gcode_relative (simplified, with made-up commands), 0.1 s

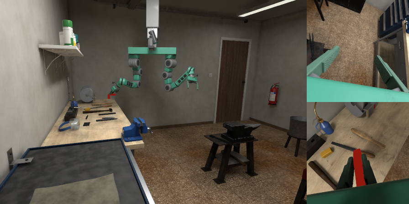R 232 -493 1032, -26 -70 -67, -94 35 0, 21. L 325 483 1141, 62 5 -78, 29 -94 17, 104. Base. Camera 2367 185 1372, -98 -7 -19, -7 100 1

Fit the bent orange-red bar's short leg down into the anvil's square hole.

T1 G91 G1 X0.0 Y0.0 Z0.0 A0.0 B0.0 C0.0 S0.0
M100 (base) -0.9 15.8 0.5
